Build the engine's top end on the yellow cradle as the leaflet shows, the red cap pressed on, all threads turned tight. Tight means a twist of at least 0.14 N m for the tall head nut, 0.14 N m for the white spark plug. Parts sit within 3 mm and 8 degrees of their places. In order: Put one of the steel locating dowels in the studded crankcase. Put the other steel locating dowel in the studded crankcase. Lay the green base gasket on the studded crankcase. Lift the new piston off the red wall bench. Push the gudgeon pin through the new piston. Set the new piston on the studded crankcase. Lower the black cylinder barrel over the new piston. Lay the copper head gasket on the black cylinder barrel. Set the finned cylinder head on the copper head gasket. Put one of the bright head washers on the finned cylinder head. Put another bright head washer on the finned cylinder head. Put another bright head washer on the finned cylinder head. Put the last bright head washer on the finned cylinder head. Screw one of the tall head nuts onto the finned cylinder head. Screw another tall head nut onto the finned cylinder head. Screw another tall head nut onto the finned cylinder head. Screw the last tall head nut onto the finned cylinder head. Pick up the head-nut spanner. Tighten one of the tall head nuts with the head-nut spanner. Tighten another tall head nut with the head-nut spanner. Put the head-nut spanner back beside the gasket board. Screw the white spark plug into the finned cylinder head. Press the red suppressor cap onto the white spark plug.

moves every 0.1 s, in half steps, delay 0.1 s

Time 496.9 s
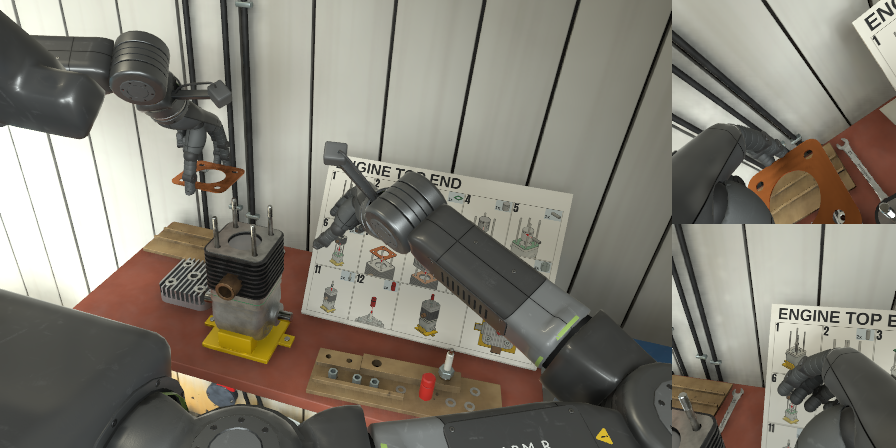C531 R504599412444576533537487592060t515509624i521584625m504585626r487584622l472587609e570584312 L455589434502600501472502404091t515505624i524399626m506399625r490459561l479460556e368543399

L551478427497500499500e545472491
L556498423e551478493
L552518429e552486497
L545526440499502498500
L525524464
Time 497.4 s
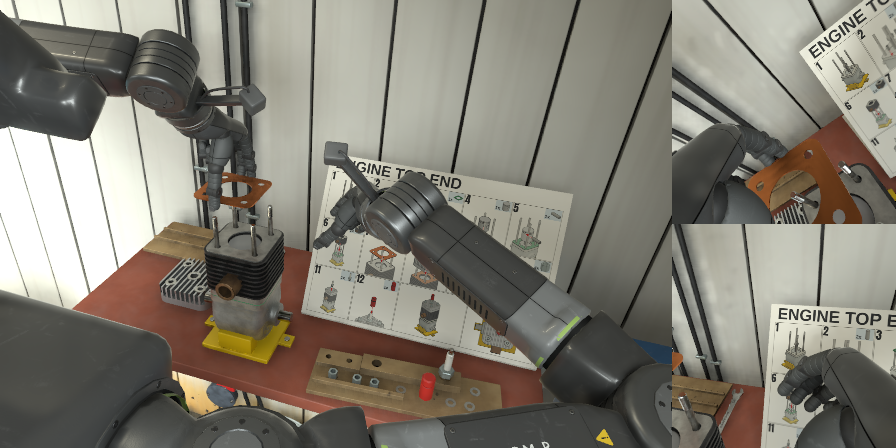C531 R505599412444576533537487592060t515509624i521584625m504585626r487584622l472587609e570584312 L469589416502600501472501404091t515505624i524399626m506399625r490459561l479460556e380538397

L508520487499500498500
hold
L497502499
hold
hold
